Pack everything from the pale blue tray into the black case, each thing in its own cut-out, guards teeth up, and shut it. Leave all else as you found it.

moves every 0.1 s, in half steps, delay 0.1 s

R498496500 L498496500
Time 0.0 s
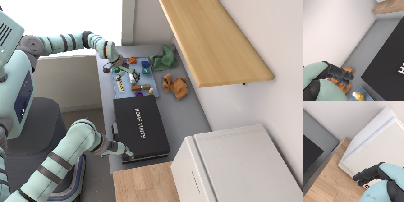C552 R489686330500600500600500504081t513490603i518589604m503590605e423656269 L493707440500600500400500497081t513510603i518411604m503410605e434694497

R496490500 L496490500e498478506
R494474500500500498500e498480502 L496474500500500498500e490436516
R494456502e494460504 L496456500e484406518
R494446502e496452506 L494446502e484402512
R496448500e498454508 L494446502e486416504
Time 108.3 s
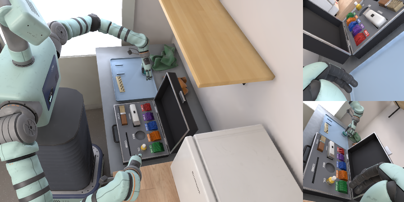C552 R505700324503599510532489594050t513508605i518570606m503571605e441696275 L518742491502600500452501588051t512493605i518429606m503429605e438682518

L503516577
L501520544
L499516519
L498508503
L497500501500500500500
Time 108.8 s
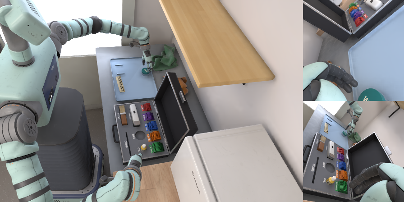C552 R505700324503599510532489594050t513508605i518570606m503571605e441696275 L519746506500600500450500587051t512493605i518429606m503429605e440684516

hold
L498496499
L498500499t500506500i500493499m501493500
L498506499t500507500i500492499
L497512498
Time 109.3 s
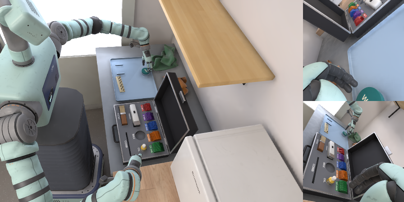C552 R505700324503599510532489594050t513508605i518570606m503571605e441696275 L519747506500600500450500587053t512494605i518428606m503428605e440685516

L497512498i500497500m500497500
L497516498
L498522499
L498518499
L498508499
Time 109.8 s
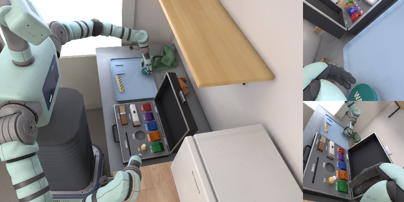C552 R505700324503599510532489594050t513508605i518570606m503571605e441696275 L519752506500600500450500587066t512500605i518421605m504421605e441688514

hold
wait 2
L498496499
L499496497
L499496494
hold
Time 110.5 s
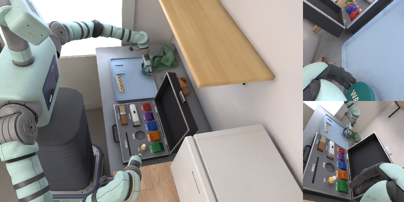C552 R505700324503599510532489594050t513508605i518570606m503571605e441696275 L519753506500600500450500587066t512500605i518421605m504421605e442688514

hold
hold
Lt500496500i500505500m500505500
hold
Lt500496500i500505500m500505500
Lt500496500i500505500m500505500
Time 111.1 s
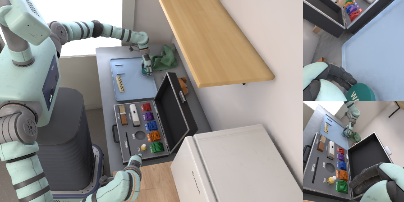C552 R505700324503599510532489594050t513508605i518570606m503571605e441696275 L519753506500600500450500587058t513496605i518426605m504426605e441688514

Lt500496500i500505500m500505500
Lt500496500i500505500m500505500
Lt500496500i500505500m500505500
Lt500496500i500505500m500505500
Lt500498500i500501500m500501500
Lt500493500i500504500m500501500
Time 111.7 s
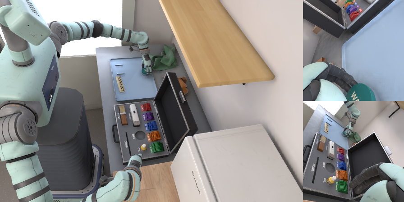C552 R505700324503599510532489594050t513508605i518570606m503571605e441696275 L519753506500600500450500587049t513494605i518432605m504432606e441688514

Lt501487499i500507499m500503499
Lt501485499i500508499
L498486499t501485499i500509499m500506499
L498468499
L497448486500498500500i499509499
L497430464
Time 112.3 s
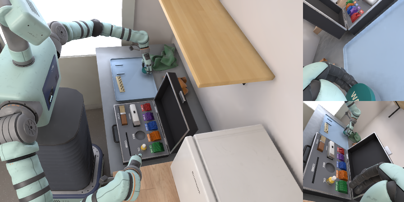C552 R505700324503599510532489594050t513508605i518570606m503571605e441696275 L519750506500600500450500587047t513492605i518432605m504432605e441687515

L496434435
L493456399e498478511
L492478379e506488502
L492490372
L492496369
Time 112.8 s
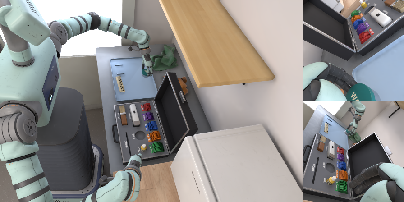C552 R505700324503599510532489594050t513508605i518570606m503571605e441696275 L518738481500600501449500586047t513492605i517433605m503432605e439680518

L492496372
L492496372
L492496372
L492496372500498500500
L491498373
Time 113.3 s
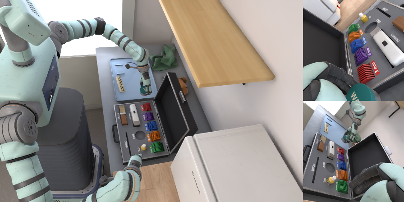C552 R505700324503599510532489594050t513508605i518570606m503571605e441696275 L516738449500600500449500586047t513492605i517433605m503432605e448684512

L491496373
L491496373
L493496375
L491496373
L491500381
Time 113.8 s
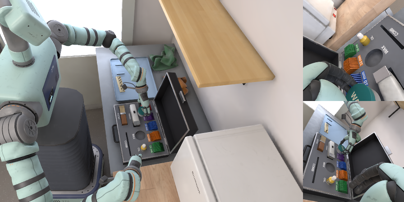C552 R505700324503599510532489594050t513508605i518570606m503571605e441696275 L515738409500600501448499586047t513492605i517433605m503432605e466691489

L493504396498498499500t500485498i500509499
L493510421
L495516453
L497518479
L498514496
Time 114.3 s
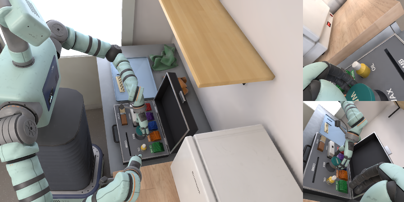C552 R505700323503599510532489594050t513508605i518570606m503571605e441696275 L514741387500600500448500585047t512492605i518432605m503432605e471696473

L498508503
L498506503
hold
L497498501
hold
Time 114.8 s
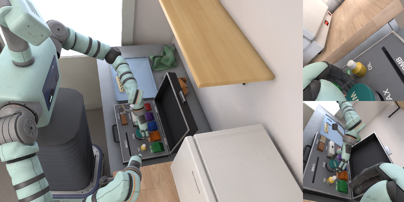C552 R505700324503599510532489594050t513508605i518570606m503571605e441696275 L514744387500600500448500585047t512492605i518432605m503432605e470697473

hold
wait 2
L498498503
hold
L498496503
hold
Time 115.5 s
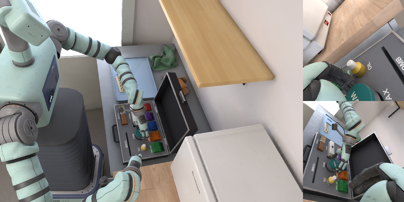C552 R505700324503599510532489594050t513508605i518570606m503571605e441696275 L514744387500600500448500585047t512492605i518432605m503432605e470697473

hold
L498500503
L496504502501500498500
L497510501
L497516501
L498516503
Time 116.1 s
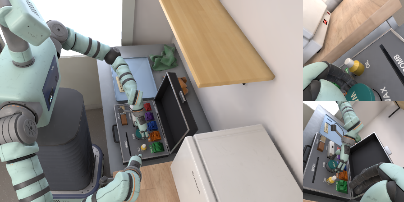C552 R505700324503599510532489594050t513508605i518570606m503571605e441696275 L513747387501600501448500585047t512492605i518432605m503432605e469698472

L498514503
hold
hold
L499496502
hold
Lt500489499i500507499m500504499
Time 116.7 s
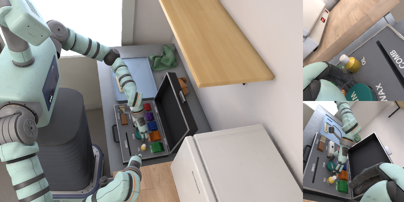C552 R505700324503599510532489594050t513508605i518570606m503571605e441696275 L514749387501600501448500585047t512492605i518432605m503432605e468699472

Lt500496500i500502500m500501500
Lt500501500i500499500m500499500
Lt500501500i500499500m500499500
Lt500502500i500498500m500498500
Lt500502500i500497500m500497500
Lt500505500i500494500m500494500
Lt500503500
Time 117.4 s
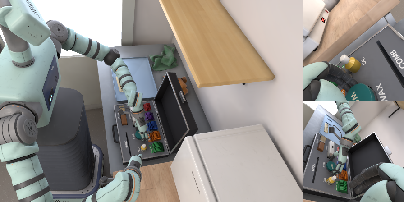C552 R505700324503599510532489594050t513508605i518570606m503571605e441696275 L514749387501600501448500585055t512495605i518428605m503428606e468699472

hold
hold
L498494503t501499500
L497478505
L493462514498502499500
L479464549500506500500
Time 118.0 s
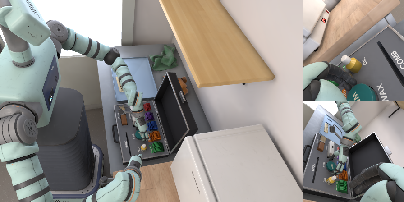C552 R505700324503599510532489594050t513508605i518570606m503571605e441696275 L513747387501600501447500585059t513497605i518425605m503425605e469698473

L468474587500508500500
L458484612499508502500
L453492623499510502500
L452498625502510501500
L452500625501510503500e425468594
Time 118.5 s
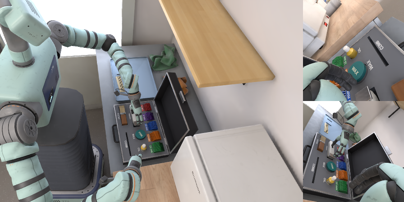C552 R505700324503599510532489594050t513508605i518570606m503571605e441696275 L504741414502600500455501589059t513496605i518425605m503425605e456691501

L451500626501510503500
L453498627502510501500
L454498626501510503500
L454500626499510502500
L452500625500510500500
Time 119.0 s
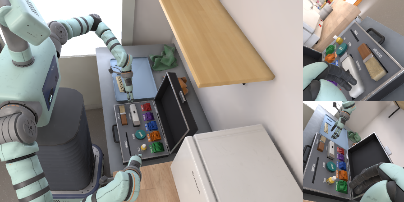C552 R505700324503599510532489594050t513508605i518570606m503571605e441696275 L491741448500600500463500593059t513496605i518425605m503425605e433676522

L453504623502510501500
L461520608502508501500
L468534587502506501500
L480538554
L490536522
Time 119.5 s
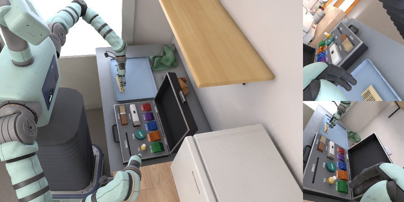C552 R505700324503599510532489594050t513508605i518570606m503571605e441696276 L480747477500600500470500595059t513496605i518425605m503425605e419669527

L497520505
hold
L498498499500500500500
hold
hold
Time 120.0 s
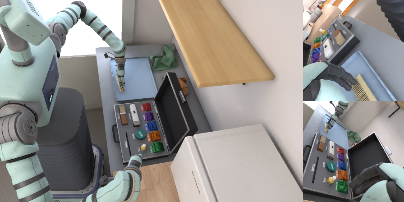C552 R505700324503599510532489594050t513508605i518570606m503571605e441696276 L480751478500600500470500595059t513496605i518425605m503425605e418671527

L497496501
hold
L500504500
L502516501
L502520501
L500518500
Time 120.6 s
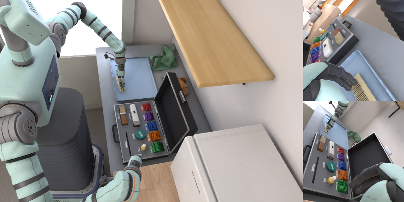C552 R505700324503599510532489594050t513508605i518570606m503571605e441696276 L480754478500600500470500595059t513496605i518425605m503425605e419674527

L503510499
L512502503
L518500505
L523500506
L523500506
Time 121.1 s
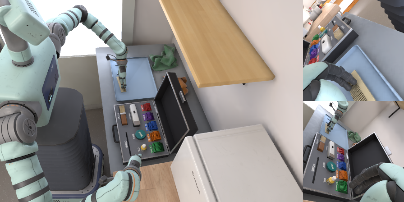C552 R505700324503599510532489594050t513508605i518570606m503571605e441696276 L484756479500600499470500596059t513496605i518424605m503425605e421677525

L520500506
L512494503
L502482501
L494474498
L489476498
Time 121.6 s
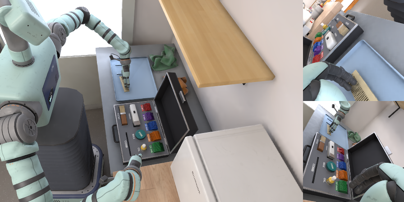C552 R505700324503599510532489594050t513508605i518570606m503571605e441696276 L487754480500600500470500595059t513496605i518425605m503425605e422676525

L489482498
hold
hold
hold
hold
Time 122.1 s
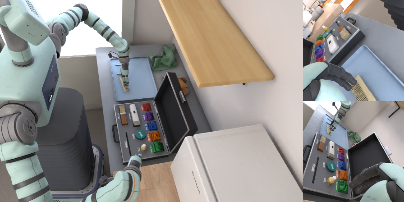C552 R505700324503599510532489594050t513508605i518570606m503571605e441696276 L486751480500600500470500595059t513496605i518425605m503425605e422674526

L498496499
hold
hold
L498498499
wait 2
L498476499500496500500
L498456499500488500500
L498456499500472500500
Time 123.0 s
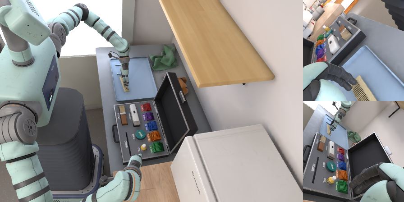C552 R505700324503599510532489594050t513508605i518570606m503571605e441696276 L486748479500600500468500595059t513496605i518425605m503425605e421670527

L499464497500458500500
L499476497500448500500
L498488499500442500500
L497494498500440500500
L498498496500438500500
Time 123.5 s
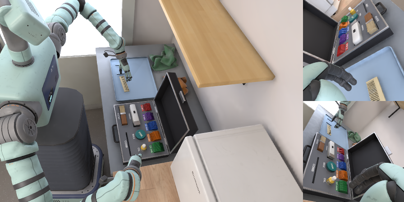C552 R505700324503599510532489594050t513508605i518570606m503571605e441696276 L486742479500600501433499574059t513496605i518425605m503425605e418660528

L499498494498438499500
L499496497498438499500
L501496498500438500500
L503498499501436498500
L503498499501436498500
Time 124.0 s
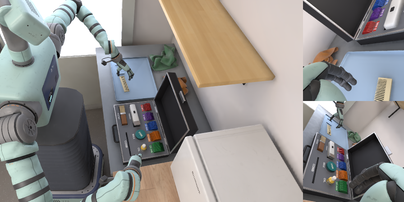C552 R505700324503599510532489594050t513508605i518570606m503571605e441696276 L486741478499600500403499525059t513496605i518425605m503425605e413667528

L501500498500438500500
L498506499500444500500
L498514499500454500500
L498524496500472500500
L498530496
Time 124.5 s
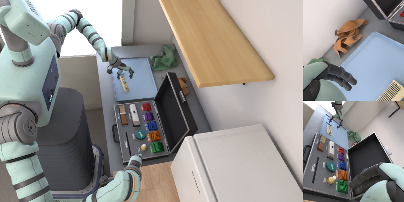C552 R505700324503599510532489594050t513508605i518570606m503571605e441696276 L487743478500600499404500471059t513496605i518425605m503425605e413684524

L497520501
L497506501
hold
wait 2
Lt500502500i499498500m500505499
Lt500506500i498493500m500519492
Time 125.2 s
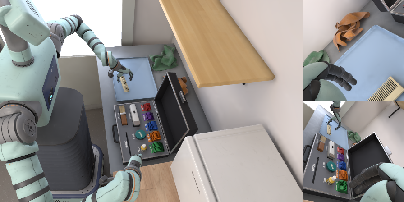C552 R505700324503599510532489594050t513508605i518570606m503571605e441696276 L487748478500600500406500467059t513496605i518425605m503425605e413689523

Lt500511500i496489500m501535474
Lt500512499i496490499m502533462
Li497493498m502519466
Lt500504499
hold
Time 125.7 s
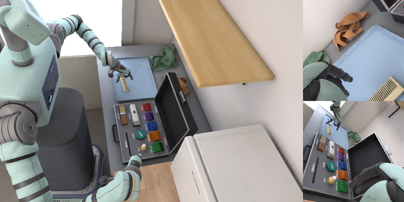C552 R505700324503599510532489594050t513508605i518570606m503571605e441696276 L487748478500600500406500467059t513509604i513412604m505463567e413689523

Li500499500
hold
hold
L498502499t500498501i500508502
L498506499t500493501i500512497
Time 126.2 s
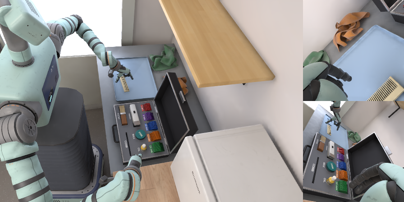C552 R505700324503599510532489594050t513508605i518570606m503571605e441696276 L487748478500600500406500467061t513510603i513411604m505463563e413689522

L499506502t500490498i500511496
L499506502t500488494i500510489
L498506499i500510489
L498506499
L497506501t497502492i500503496
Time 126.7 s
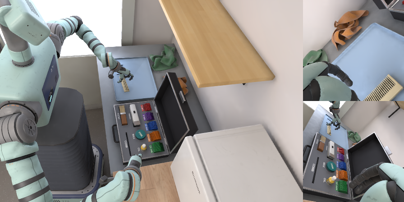C552 R505700324503599510532489594050t513508605i518570606m503571605e441696276 L487751478500600500406500467032t517491603i513431594m505463563e413691522

L497506501i500501499
L499506502t499501487
L499506502t499499493
L498506499t500496495
L498506499t500495497
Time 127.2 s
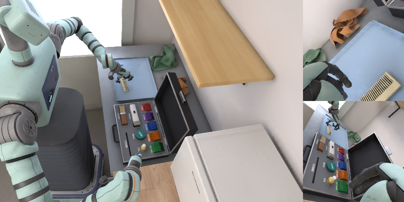C552 R505700324503599510532489594050t513508605i518570606m503571605e441696276 L487753478500600500406500467032t513492593i513433592m505463563e412692521

L498506499t500498500i500503499m500500499
L497506501t500499499i500501499
L497506501t500499500
L499508502i500499500
L500512500
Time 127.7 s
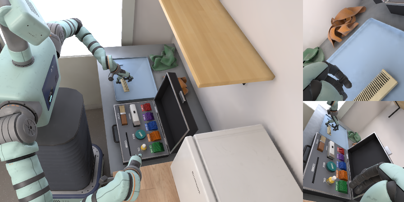C552 R505700324503599510532489594050t513508605i518570606m503571605e441696276 L487756478500600500406500467028t513489591i513434591m505463562e412694520

L498514499
L498516499
L497516501
hold
hold
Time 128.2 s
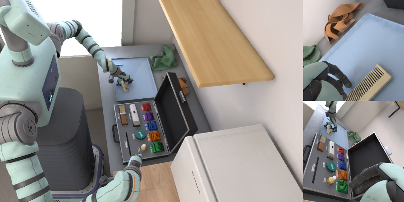C552 R505700324503599510532489594050t513508605i518570606m503571605e441696276 L487760478500600500406500467027t513488591i513434591m505463562e411696519

Rt500503500i500498500m500497500 Lt500497500i500502501
Rt500508500i500492500m500491500 Lt501495500i501505501
Rt500511500i500489500m500488500 L500500500
Rt500502500i500499500m500499500 Li500505500e506498502
Rt500507499i500496499m500498499 Li500505500
Rt500502500i500496500m500497500 Li500505500
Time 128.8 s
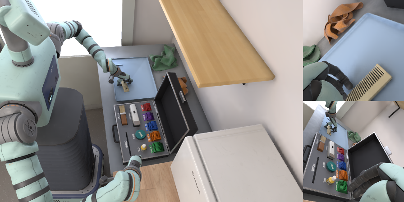C552 R505700324503599510532489594035t513516605i518563606m504563606e441696276 L487760478500600500406500467020t514483591i514439591m505463562e412696520

Rt500504500 Lt499504500i500505501
Rt500501500i500498500m500499500 Lt499501500i500501500
Rt500507499i500495499m500498499 Lt500498499i500501499m500500499
Rt500501500i500499500m500499500 Lt500496499i500502499m500500497
L497498501t501495499i501503499
